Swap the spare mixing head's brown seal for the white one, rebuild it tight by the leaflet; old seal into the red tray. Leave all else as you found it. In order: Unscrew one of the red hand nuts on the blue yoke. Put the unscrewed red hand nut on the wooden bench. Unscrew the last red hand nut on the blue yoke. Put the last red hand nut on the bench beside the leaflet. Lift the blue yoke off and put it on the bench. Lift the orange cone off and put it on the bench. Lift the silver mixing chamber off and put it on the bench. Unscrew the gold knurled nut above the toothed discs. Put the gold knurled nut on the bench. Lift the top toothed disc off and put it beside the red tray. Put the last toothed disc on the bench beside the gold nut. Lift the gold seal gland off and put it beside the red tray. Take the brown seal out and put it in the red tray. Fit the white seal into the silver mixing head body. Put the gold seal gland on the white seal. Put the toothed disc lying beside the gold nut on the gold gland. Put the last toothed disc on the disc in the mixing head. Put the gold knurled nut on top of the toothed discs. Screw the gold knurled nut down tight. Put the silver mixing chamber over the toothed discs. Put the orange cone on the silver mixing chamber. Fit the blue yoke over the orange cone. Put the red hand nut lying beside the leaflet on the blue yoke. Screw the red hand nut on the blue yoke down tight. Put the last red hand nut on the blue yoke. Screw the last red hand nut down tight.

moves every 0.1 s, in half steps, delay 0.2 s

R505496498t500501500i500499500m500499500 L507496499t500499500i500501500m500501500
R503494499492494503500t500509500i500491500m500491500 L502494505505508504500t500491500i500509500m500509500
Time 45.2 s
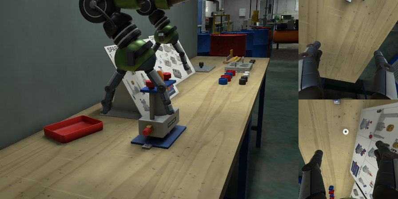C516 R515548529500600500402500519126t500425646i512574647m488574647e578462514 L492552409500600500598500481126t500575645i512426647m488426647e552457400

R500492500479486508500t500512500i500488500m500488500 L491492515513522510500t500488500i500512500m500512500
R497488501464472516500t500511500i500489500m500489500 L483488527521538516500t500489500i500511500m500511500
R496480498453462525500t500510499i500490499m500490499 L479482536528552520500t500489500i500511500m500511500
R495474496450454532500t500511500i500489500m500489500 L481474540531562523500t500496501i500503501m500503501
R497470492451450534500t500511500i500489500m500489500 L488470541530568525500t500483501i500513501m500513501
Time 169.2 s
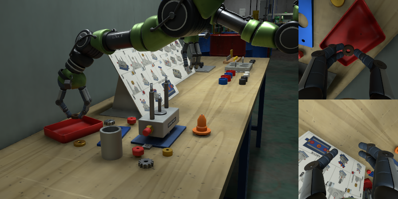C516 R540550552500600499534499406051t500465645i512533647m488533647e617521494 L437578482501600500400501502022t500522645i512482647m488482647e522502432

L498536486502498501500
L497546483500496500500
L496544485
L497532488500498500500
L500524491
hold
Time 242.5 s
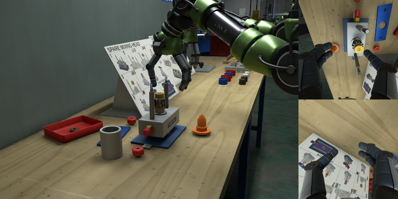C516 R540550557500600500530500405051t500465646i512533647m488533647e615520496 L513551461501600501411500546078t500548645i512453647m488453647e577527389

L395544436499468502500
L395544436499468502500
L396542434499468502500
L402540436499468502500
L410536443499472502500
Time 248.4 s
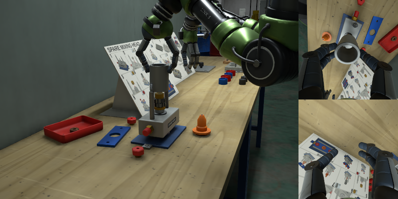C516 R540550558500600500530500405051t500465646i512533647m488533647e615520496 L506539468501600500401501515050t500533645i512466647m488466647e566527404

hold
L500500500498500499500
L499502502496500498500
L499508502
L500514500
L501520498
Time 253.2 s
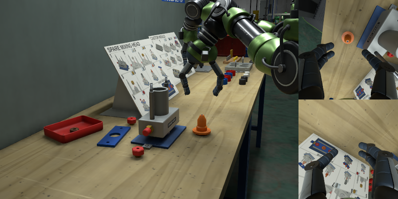C516 R540550557500600500530500405051t500465646i512533647m488533647e615520496 L539560470501600499401501515069t500543646i512457647m488458647e576527388

L501552498
L504532497
hold
L501504498
hold
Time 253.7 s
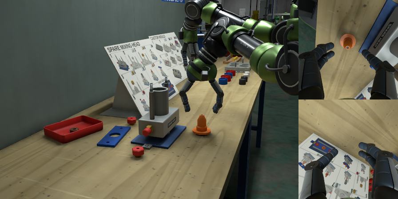C516 R540550557500600500530500405051t500465646i512533647m488533647e615520496 L539572470501600500401501515069t500543646i512457647m488458647e576527385

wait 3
L503498499
hold
hold
L501516498t500495500i500505500m500505500
L501534498
L501546498i500505500m500505500
L503544499t500495500i500505500m500505500
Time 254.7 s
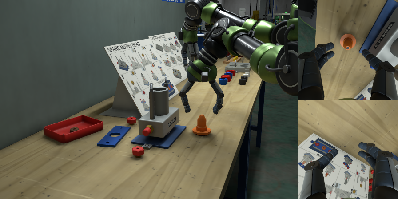C516 R540550557500600500530500405051t500465646i512533647m488533647e615520496 L539573470501600500401501515067t500543646i512458647m488458647e576527384

L503538499t500495500i500505500m500505500
L503532499t500495500i500505500m500505500
L501520498t500495500i500505500m500505500
Lt500494500i500505500m500505500
Lt500494500i500505500m500505500
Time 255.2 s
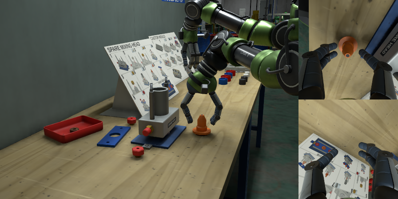C516 R540550557500600500530500405051t500465646i512533647m488533647e615520496 L539582470501600500401501515052t500535646i512466647m488466647e577527384

Lt500494500i500505500m500505500
Lt500494500i500505500m500505500
Lt500494500i500505500m500505500
Lt500494500i500505500m500505500
Lt500494500i500505500m500505500
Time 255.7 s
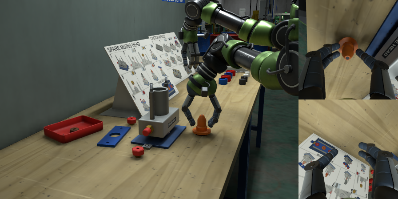C516 R540550557500600500530500405051t500465646i512533647m488533647e615520496 L539583470501600500401501515037t500527646i512472647m488473647e577527384

Lt500494500i500505500m500505500
Lt500494500i500505500m500505500
Lt500494500i500505500m500505500
Lt500498499i500501500m500501500
Lt500494497i500504498m500503498
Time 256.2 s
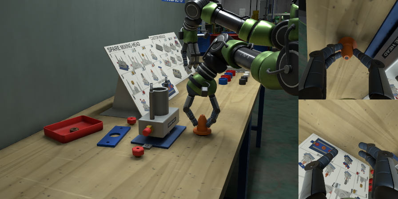C516 R540550557500600500530500405051t500465646i512533647m488533647e615520496 L539583470501600500401501515022t500518646i512479647m488480647e577527384

Lt500491496i500506498m500506498
Lt500489495i500508497m500508497
L501494498t500490496
L500472500
L496442498
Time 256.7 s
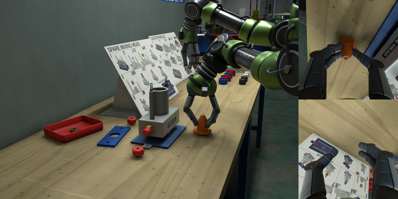C516 R540550557500600500530500405051t500465646i512533647m488533647e615520496 L539583470501600500401501515019t500516645i512480647m488480646e577527384

L486416496
L474402490
L459394483
L449390481
L444390478
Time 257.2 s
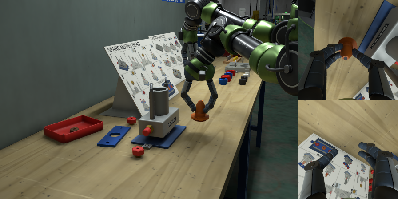C516 R540550557500600500530500405051t500465646i512533647m488533647e615520496 L536569469501600500401501515019t500516645i512480647m488480646e577527384

L444390478
L441392479
L437396484
L424414498
L413440512
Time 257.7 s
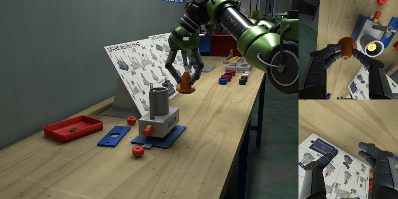C516 R540550557500600500530500405051t500465646i512533647m488533647e615520496 L524545465501600500401501515019t500516645i512480647m488480646e575528391

L417482521
L434518522
L462536515t500492497i500509497m500508497
L484534506
L497520501
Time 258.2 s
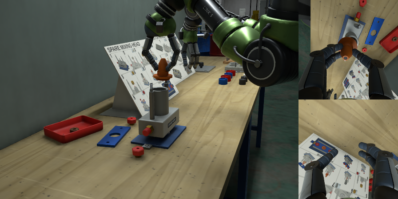C516 R540551558500600500530500405051t500465646i512533647m488533647e615520496 L507539468502600500401502515019t500516645i512480647m488480646e567527404

L501510498
hold
hold
hold
hold
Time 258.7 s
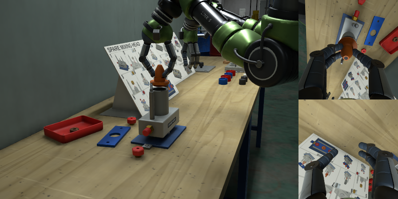C516 R540550557500600500530500405051t500465646i512533647m488533647e615520496 L506542468501600500401501515019t500517645i512480646m488480646e567527403

hold
L501500498501500498500
L498502499500500496500
L498510499
L500516500
L501522498
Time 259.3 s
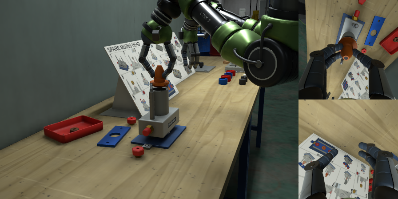C516 R540550557500600500530500405051t500465646i512533647m488533647e615520496 L506543468503600500401503515019t500517645i512480646m488480646e567527404

L501520498
hold
L503506499
hold
hold
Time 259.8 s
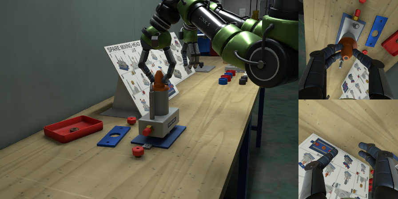C516 R540550557500600500530500405051t500465646i512533647m488533647e615520496 L505547468503600500401503515019t500517645i512480646m488480646e567527403

hold
Lt500496499i500504499m500504499
Lt500499500i500500501m500500501
Lt500501500i500498500m500498500
Lt500503500i500497500m500497500
L501500498t500504499i500496499m500496499
Lt500510500i500492500m500492500
Lt500518500i500484500m500484500
Lt500521501i500482501m500481501
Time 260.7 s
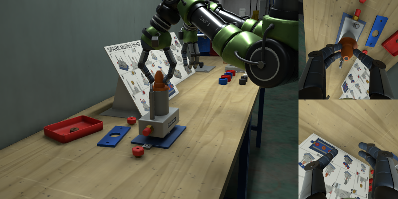C516 R540550557500600500530500405051t500465646i512533647m488533647e615520496 L506547468503600500401503515027t500521645i512477646m488477646e568527402

Lt500515500i500487500m500486500
Li500493500m500493500
hold
Lt500501500
hold
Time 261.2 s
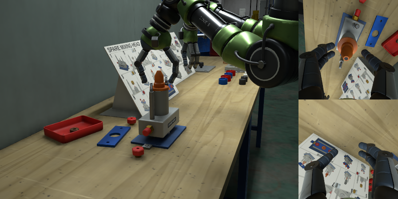C516 R540550557500600500530500405051t500465646i512533647m488533647e615520496 L505547468503600500401503515067t500543645i512459647m488459646e568527402

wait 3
L503484499
L503458499
L491434505
L470424512
L442438524500502500500
L412466536499504502500
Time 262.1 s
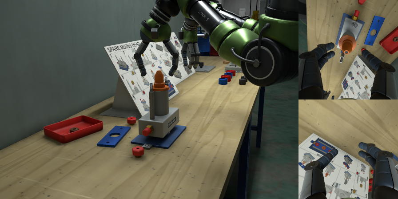C516 R540550557500600500530500405051t500465646i512533647m488533647e615520496 L505540469503600500401503515067t500543645i512458647m488459646e566526405

L400508535499506502500
L403550523499506502500
L420584502501506503500
L441608486501506503500
L454618476503506504500
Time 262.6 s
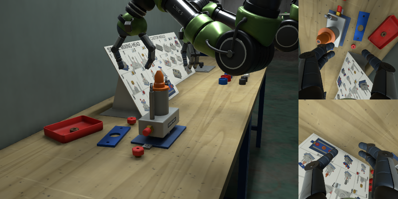C516 R540551558500600500530500405051t500465646i512533647m488533647e615520496 L486539475503600499402503518067t500543645i512458647m488459646e554523416

L460624472501506503500
L460624472503506504500
L462626473
L467620476501504503500
L476608480501504503500
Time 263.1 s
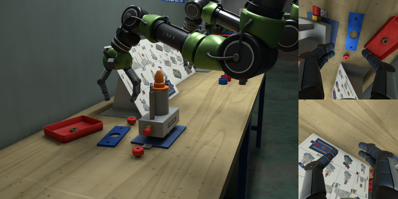C516 R540550557500600500530500405051t500465646i512533647m488533647e615520496 L475564471502600499403502522067t500543645i512458647m488459646e555524411

L486588487
L495564491
L500538496
L503518499
hold
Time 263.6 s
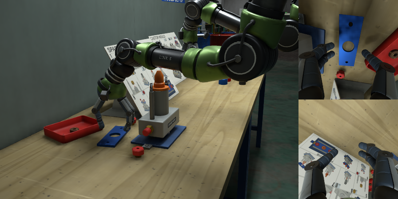C516 R540550557500600500530500405051t500465646i512533647m488533647e615520496 L470584467501600500403501524067t500543645i512458647m488459646e555524409

hold
hold
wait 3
L501514498t500495500i500505500m500505500
L500526500
L500526500t500495500i500505500m500505500
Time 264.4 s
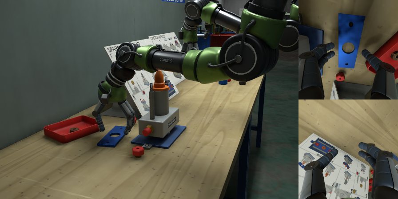C516 R540550557500600500530500405051t500465646i512533647m488533647e615520496 L471586467501600500403501524067t500543645i512458647m488459646e555524409

Lt500495500i500505500m500505500
Lt500495500i500505500m500505500
Lt500495500i500505500m500505500
Lt500495500i500505500m500501500
Lt500493499i500505499m500505499
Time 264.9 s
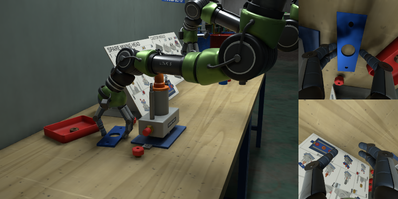C516 R540550557500600500530500405051t500465646i512533647m488533647e615520496 L470590468501600500403501524054t500536646i512465647m488465647e554524409

Lt500479495i500515497m500516497
Lt500467488i500526493m500526493
Lt500464485i500528491m500528491
Lt500464486i500530491m500530491
L504508497t500473489i500524493m500524493
L504504497
L504480497t500471487i500525492m500525492
